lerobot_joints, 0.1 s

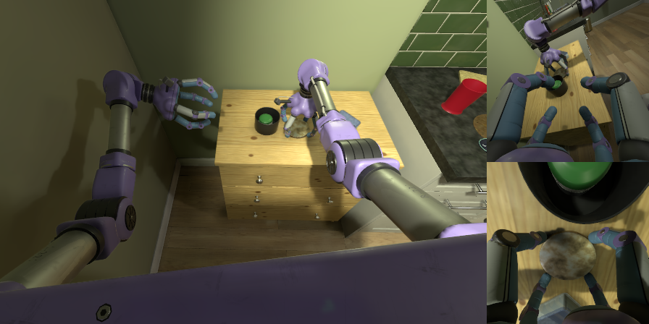R joints 50 6 40 38 -109 81, 741 -326 18, 0 0 -100, 63 -77 0, 115, tips 0 -68 179, 67 0 179, 0 67 179, -66 0 179. L joints 36 4 68 113 -122 74, 672 47 221, -3 -92 -39, -94 -10 32, 76, tips 0 48 179, 48 0 179, 0 -48 179, -48 0 179. Camera 90 -8 737, 56 -6 -83, -11 -99 0
{"right_j1.pos": 49.5, "right_j2.pos": 5.6, "right_j3.pos": 39.9, "right_j4.pos": 38.4, "right_j5.pos": -108.6, "right_j6.pos": 81.1, "right_grip.pos": 59, "right_thumb_x.pos": 0.0, "right_thumb_y.pos": -67.7, "right_thumb_z.pos": 179.0, "right_index_x.pos": 66.6, "right_index_y.pos": -0.4, "right_index_z.pos": 179.0, "right_middle_x.pos": -0.5, "right_middle_y.pos": 66.6, "right_middle_z.pos": 179.0, "right_ring_x.pos": -66.5, "right_ring_y.pos": -0.4, "right_ring_z.pos": 178.6, "left_j1.pos": 36.4, "left_j2.pos": 3.6, "left_j3.pos": 68.1, "left_j4.pos": 113.5, "left_j5.pos": -122.1, "left_j6.pos": 74.4, "left_grip.pos": 39, "left_thumb_x.pos": 0.0, "left_thumb_y.pos": 47.5, "left_thumb_z.pos": 179.0, "left_index_x.pos": 48.0, "left_index_y.pos": -0.3, "left_index_z.pos": 178.6, "left_middle_x.pos": -0.4, "left_middle_y.pos": -47.8, "left_middle_z.pos": 178.8, "left_ring_x.pos": -48.3, "left_ring_y.pos": 0.4, "left_ring_z.pos": 179.1}

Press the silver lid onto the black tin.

{"right_j1.pos": 49.6, "right_j2.pos": 5.6, "right_j3.pos": 39.3, "right_j4.pos": 38.4, "right_j5.pos": -108.1, "right_j6.pos": 80.8, "right_grip.pos": 31, "right_thumb_x.pos": 0.0, "right_thumb_y.pos": -38.7, "right_thumb_z.pos": 171.9, "right_index_x.pos": 26.6, "right_index_y.pos": -0.4, "right_index_z.pos": 168.0, "right_middle_x.pos": -0.5, "right_middle_y.pos": 26.6, "right_middle_z.pos": 168.0, "right_ring_x.pos": -27.5, "right_ring_y.pos": -0.4, "right_ring_z.pos": 168.6, "left_j1.pos": 36.4, "left_j2.pos": 3.6, "left_j3.pos": 68.1, "left_j4.pos": 113.4, "left_j5.pos": -122.0, "left_j6.pos": 74.4, "left_grip.pos": 39, "left_thumb_x.pos": 0.0, "left_thumb_y.pos": 47.5, "left_thumb_z.pos": 179.1, "left_index_x.pos": 48.4, "left_index_y.pos": -0.3, "left_index_z.pos": 178.6, "left_middle_x.pos": 0.4, "left_middle_y.pos": -48.5, "left_middle_z.pos": 178.7, "left_ring_x.pos": -48.2, "left_ring_y.pos": 0.3, "left_ring_z.pos": 179.1}
